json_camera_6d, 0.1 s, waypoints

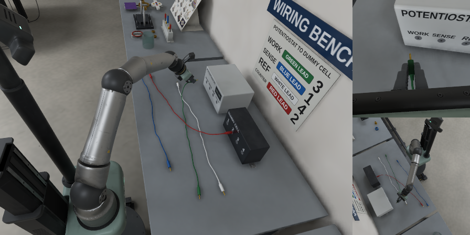R 90 -207 1164, 54 29 79, 45 69 -57, 11. Base. Camera 796, 7 -67 -74
{"arm": {"position": [0.090, -0.207, 1.164], "rotation": [0.709, -0.663, -0.239, 0.453, 0.688, -0.567], "gripper": 0.011}, "base": [0.000, 0.000, 0.000]}

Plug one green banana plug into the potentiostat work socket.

{"arm": {"position": [0.109, -0.203, 1.176], "rotation": [0.763, -0.552, -0.337, 0.251, 0.732, -0.633], "gripper": 0.000}, "base": [0.000, 0.000, 0.000]}
